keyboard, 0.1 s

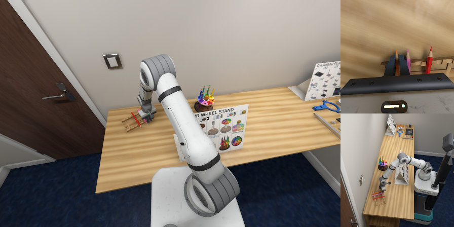R -155 760 541, 0 100 0, -82 0 -57, 10. Base. Camera 784, 0 78 62, 100 0 0

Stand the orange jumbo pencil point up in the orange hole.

> d2 r12 w1 q1 l1 x10
